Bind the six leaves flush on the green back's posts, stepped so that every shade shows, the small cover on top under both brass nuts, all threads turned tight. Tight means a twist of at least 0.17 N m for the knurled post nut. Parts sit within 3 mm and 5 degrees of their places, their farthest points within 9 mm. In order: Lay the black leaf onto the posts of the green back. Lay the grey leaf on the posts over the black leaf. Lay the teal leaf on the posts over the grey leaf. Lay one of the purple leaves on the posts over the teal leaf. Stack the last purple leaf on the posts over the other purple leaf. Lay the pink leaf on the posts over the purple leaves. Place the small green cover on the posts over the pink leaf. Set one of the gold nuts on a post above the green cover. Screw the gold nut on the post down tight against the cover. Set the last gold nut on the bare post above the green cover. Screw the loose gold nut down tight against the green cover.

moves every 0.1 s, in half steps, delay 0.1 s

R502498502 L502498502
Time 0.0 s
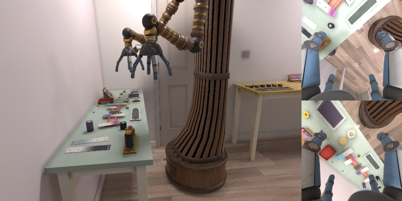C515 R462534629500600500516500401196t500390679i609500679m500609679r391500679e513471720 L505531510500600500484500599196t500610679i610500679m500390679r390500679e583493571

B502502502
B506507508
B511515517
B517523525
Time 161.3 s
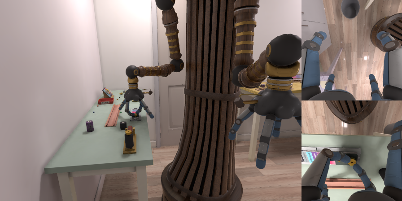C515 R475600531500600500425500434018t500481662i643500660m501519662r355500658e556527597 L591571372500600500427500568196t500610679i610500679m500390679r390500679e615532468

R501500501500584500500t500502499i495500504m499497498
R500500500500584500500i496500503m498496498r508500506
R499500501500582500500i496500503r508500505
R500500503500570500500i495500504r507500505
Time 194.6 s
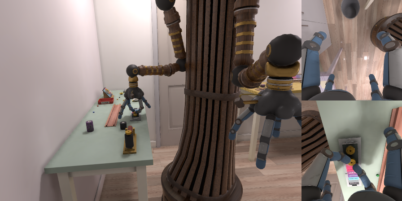C515 R474599541500600500443499582017t500482662i626500672m499518662r366500668e565526593 L591571372500600500427500568196t500610679i610500679m500390679r390500679e615532468

R501500501500582500500e499500501
R501500501500582500500e500500500
R501500501499582501500e499500501
R501500501499582501500e499500501
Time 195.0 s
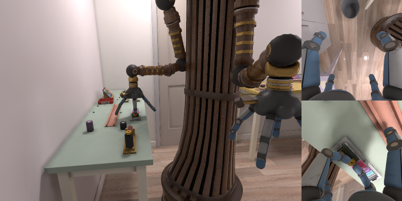C515 R474599541500600500504500600017t500482662i626500672m499518662r366500668e565526593 L591571372500600500427500568196t500610679i610500679m500390679r390500679e615532468

R501500501500582500500e497500500
R501500501500580500500e499500499
R501500501500574500500e501502496
R501500501500564500500e501502493
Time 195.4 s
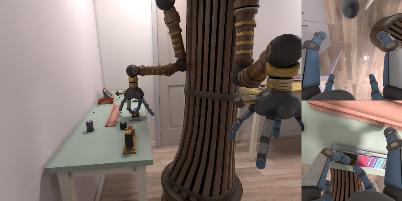C515 R475599541500600501561500579017t500482662i626500672m500518662r366500668e565526592 L591571372500600500427500568196t500610679i610500679m500390679r390500679e615532468

R501500501500538500500
hold
hold
R500498500499470501500m500498499
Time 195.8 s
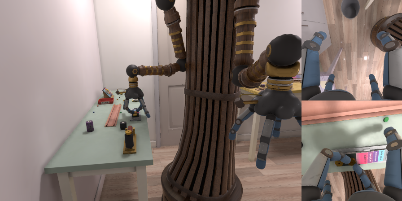C515 R475599541500600501573499568017t500482662i626500672m500518662r366500668e565526591 L591571372500600500427500568196t500610679i610500679m500390679r390500679e615532468

R501498501499440499500t500501500m500499500
R501498501500418500500t500499500m500501500r499500500
R500500503500404500500t500498500r499500500e473496544
R500500503500398500500m501502499
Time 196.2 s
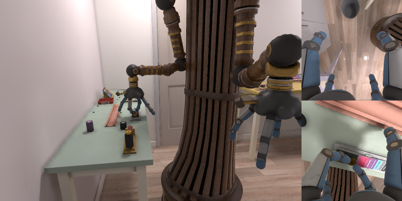C515 R475599541500600500522500597019t500481662i626500672m499519663r366500667e561526599 L591571372500600500427500568196t500610679i610500679m500390679r390500679e615532468

R499500501500398500500t500498500i502500499r499500499
R500498500500398500500t500498500i511500493m500502500r495500496e464494544
R501498501499398499500i514500491m500502501
R501500501499398499500i513500490r494500496
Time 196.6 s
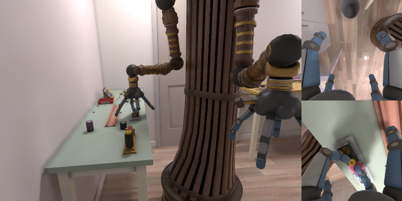C515 R475599541500600500445500584023t500478662i635500666m500521662r364500666e554524608 L591571372500600500427500568196t500610679i610500679m500390679r390500679e615532468

R500500503500398500500i510500493r495500496e456488549
R500500503499398501500i506500495r494500495
R501500501500398500500i504500497r493500494
R501498501500398500500i502500498e440482548
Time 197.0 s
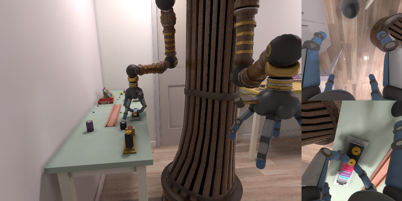C515 R475599541500600500402500519024t500478662i645500658m500522663r357500660e543521619 L591571372500600500427500568196t500610679i610500679m500390679r390500679e615532468

R500498503500398500500
R500500503499398499500e429474548
R501500501499398499500
R501500501500398500500e416466543
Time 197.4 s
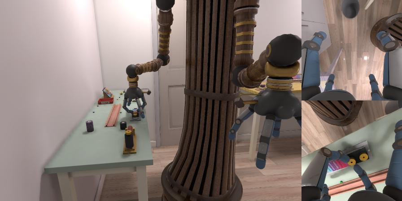C515 R475599541500600500418500443024t500478662i645500658m500522663r354500658e527515630 L591571372500600500427500568196t500610679i610500679m500390679r390500679e615532468

R500498500499400501500
R501498501499400499500e402456535
R501498501499398499500
R501500501500398500500e390446522
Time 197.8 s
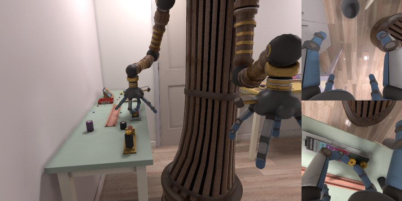C515 R475599541500600500474500404024t500478662i646500657m500522663r354500658e511508636 L591571372500600500427500568196t500610679i610500679m500390679r390500679e615532468

R501500501499398501500
R503498500499398499500
R503498500499398499500e383434489
R501498501500398500500
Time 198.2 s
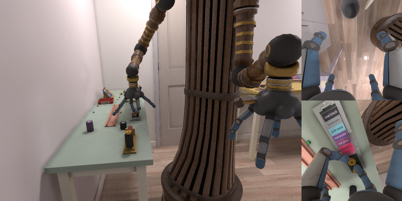C515 R474599541500600500560500420024t500478662i646500657m500522663r354500658e479492638 L591571372500600500427500568196t500610679i610500679m500390679r390500679e615532468

R501498501500400500500
R503498500499400499500e389428456
R503498500499400499500
R501498501500402500500e435456460
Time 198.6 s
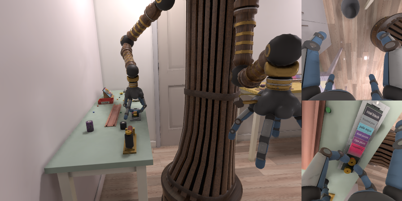C515 R474599541500600500599500486025t500478662i646500657m500522663r354500658e455476628 L591571372500600500427500568196t500610679i610500679m500390679r390500679e615532468

R501498501500406500500e480486486
R504498501499408499500e499498499
R503498503500408500500e501500501
R501498501500408500500e501502501
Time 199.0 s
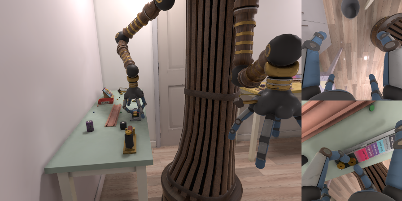C515 R474599541500600500583500556025t500478662i646500657m500522663r354500658e452474626 L591571372500600500427500568196t500610679i610500679m500390679r390500679e615532468

R501498499500408500500e500502500
R501500499500412500500e500502500
R503502500500422500500e501502499
R501500501500444500500e503502500
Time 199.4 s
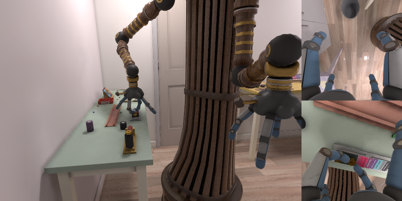C515 R474599541500600500530500595025t500478662i646500657m500522663r354500658e452474626 L591571372500600500427500568196t500610679i610500679m500390679r390500679e615532468

R501498501500474500500
hold
R503500500
hold
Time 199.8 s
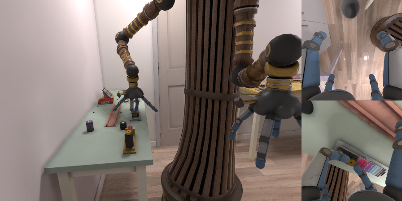C515 R474599541500600500519500598025t500478662i646500657m500522663r354500658e452474626 L591571372500600500427500568196t500610679i610500679m500390679r390500679e615532468

hold
R503498500499530501500t500501501m500498500
R503498500499560501500t500504501m500495500
R504498501500582500500
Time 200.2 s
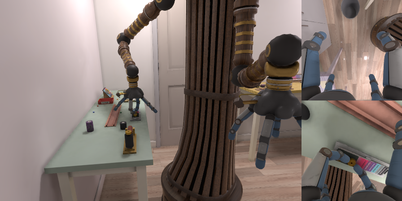C515 R474599541500600500541500591022t500479663i646500657m500520663r354500658e459478631 L590571372500600500427500568196t500610679i610500679m500390679r390500679e615532468

R501498501500596500500m500498500
R501500501501602501500t500501498i498500502m500498498r501500501
R503500500501602501500t500501498i495500504m500497497r505500504
R501500499501602501500i493500506r507500506
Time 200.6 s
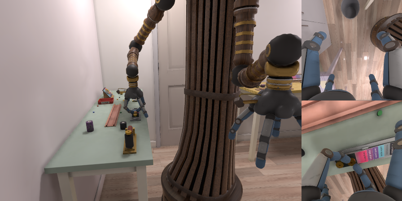C515 R474599541500600500593500537018t500481662i644500659m500519663r356500659e483493639 L591571372500600500427500568196t500610679i610500679m500390679r390500679e615532468

R501500499500602500500t500503499i492500506m499496498r507500506
R503500500500602500500i493500505r508500506
R503500500501602501500i493500505r505500504
R503500500501602501500i494500504m499495497
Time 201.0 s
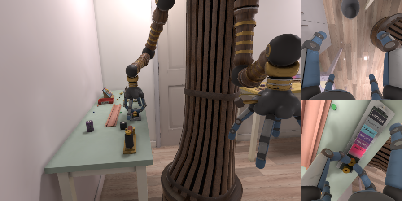C515 R474599541501600500591499459018t500482663i635500666m501519663r365500667e509507637 L591571372500600500427500568196t500610679i610500679m500390679r390500679e615532468

R501500499501600501500i495500504r503500502
R501500499500600500500i495500504r501500500
R501500499500602500500i495500503m498495497
R501502499500602500500r502500501
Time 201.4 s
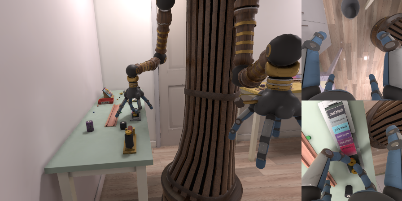C515 R475599541500600499534499406018t500482663i629500670m501519663r367500668e530516628 L591571372500600500427500568196t500610679i610500679m500390679r390500679e615532468

R501502499500602500500r506500503
R500500500501602499500
R500500500501602499500r505500503
R501502501501602501500
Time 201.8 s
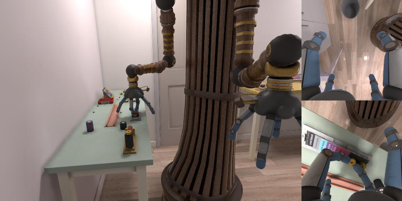C515 R474599541501600500456500410018t500481663i627500671m501519663r373500671e545522617 L591571372500600500427500568196t500610679i610500679m500390679r390500679e615532468

R501502501501600501500e543514458
R501502501500600500500
R501502501500602500500
R501502501500602500500
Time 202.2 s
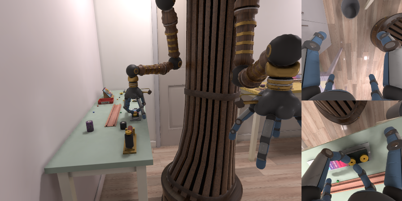C515 R474599541500600500405500468018t500481663i627500671m500519663r374500672e555525606 L591571372500600500427500568196t500610679i610500679m500390679r390500679e615532468

R501502501500602500500
R501502501500602500500
R501502501500600500500
R501502501500592500500e521502468
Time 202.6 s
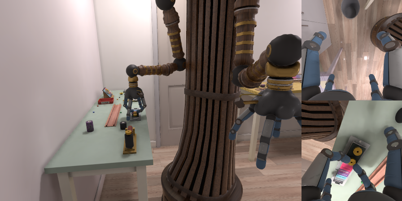C515 R474599541500600500411500545018t500481663i627500671m500519663r374500672e562526596 L591571372500600500427500568196t500610679i610500679m500390679r390500679e615532468

R501502501500586500500
R501502501499582501500e510502487
R501502501499580501500e503502500
R501500501500580500500e499500501
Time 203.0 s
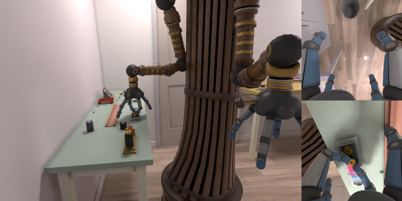C515 R474599541500600500457500590018t500481663i627500671m499519663r374500672e565526593 L591572372500600500427500568196t500610679i610500679m500390679r390500679e615533468

R501500501500582500500e497500500
R501502501500582500500e499500501
R501502501500582500500e499500501
R501502501500582500500e499500501
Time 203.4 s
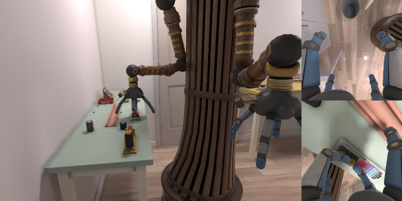C515 R474599541500600500512500599018t500481663i627500671m499519663r374500672e565526593 L591571372500600500427500568196t500610679i610500679m500390679r390500679e615532468

R501500501500580500500e499500501
R501500501500574500500e501500496
R501502501500564500500e503500494
R501502501500538500500
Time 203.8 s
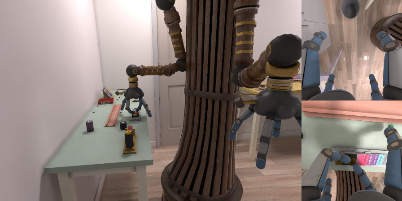C515 R474599541500600501570500572018t500481663i627500671m500519663r374500672e565526592 L591571372500600500427500568196t500610679i610500679m500390679r390500679e615532468

hold
hold
R501500501500470500500t500502499m499496498
R501498501499438499500t500501499m500499499
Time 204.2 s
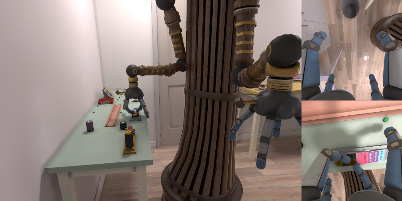C515 R474599541500600501567500574018t500482663i627500671m499519663r374500672e565526592 L591572372500600500427500568196t500610679i610500679m500390679r390500679e615532468

R501498501499416499500t500499500m501501500
R501500501499404501500t500498500m501502500e473496544
R501500501499398501500t500497500m501503500
R501498501500396500500t500497500i503500498r496500498
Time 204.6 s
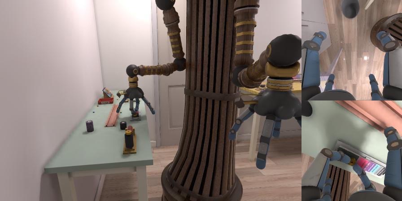C515 R475599541500600500503500600021t500480663i627500671m499520663r374500672e560525601 L591571372500600500427500568196t500610679i610500679m500390679r390500679e615532468

R501498501500398500500i511500493r489500493e464494544
R499500501500398500500i515500490m500501500r486500490
R499500501500398500500i513500491r487500490
R501500501500398500500i509500493r491500493e454488548
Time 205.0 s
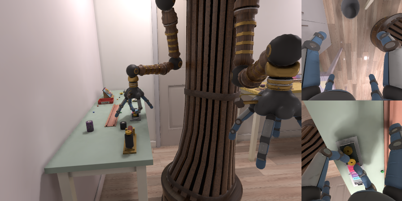C515 R474599541500600500430500571024t500478663i640500662m500522663r360500663e552524611 L591571372500600500427500568196t500610679i610500679m500390679r390500679e615533468

R503500503500398500500r494500495
R501500501499398499500i503500497e446482548
R500500503499398499500
R500498503500398500500r499500499e436478546
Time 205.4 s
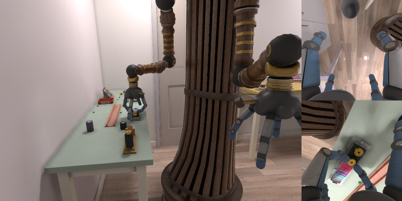C515 R475599541500600500400500499025t500478663i645500658m500522663r355500658e539520622 L591571372500600500427500568196t500610679i610500679m500390679r390500679e615532468

R501498501499398501500
R501500501500398500500e422470546
R501500501500400500500
R500498500499400499500e409462539
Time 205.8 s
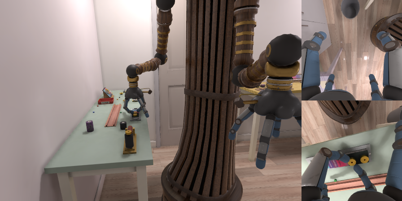C515 R475599541500600500431500428025t500478663i646500658m500522663r354500657e522513632 L591571372500600500427500568196t500610679i610500679m500390679r390500679e615532468

R501498501499398499500
R501500501500398500500e394452529
R501500501499398501500
R501498501499398499500
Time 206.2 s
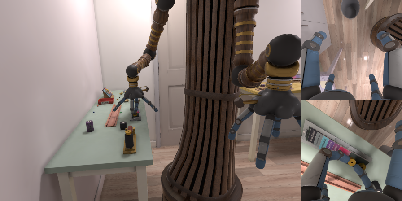C515 R474599541500600500504500400024t500478663i646500657m499522662r354500657e499502638 L591571372500600500427500568196t500610679i610500679m500390679r390500679e615532468

R503498500499398499500e385438501
R503498500500398500500
R501498501500400500500e383430478
R501498501499400499500
